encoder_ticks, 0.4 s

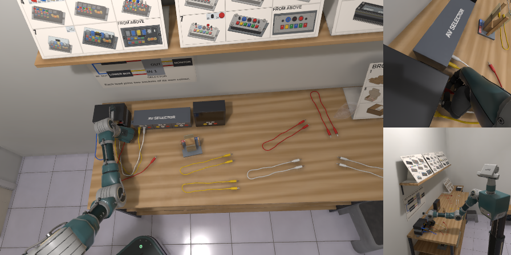R joints 24 22 22 66 -5 -90 110, 512 -504 23, 42 17 -89, -61 -67 -41, 0, tips 17 35 106, 19 56 108, 6 45 63, -11 43 56, -22 42 51. Torso joints 852. Base. Camera -218 -510 1276, 37 -20 -91, -65 -76 -10
2316,2298,2295,2800,1990,1019,3294,0,17,35,106,19,56,108,6,45,63,-11,43,56,-22,42,51,852,0,0,2048

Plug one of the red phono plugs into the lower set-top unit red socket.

2354,2307,2286,2743,1984,1040,3294,0,21,57,93,24,36,94,6,45,63,-11,43,56,-21,41,52,852,0,0,2048
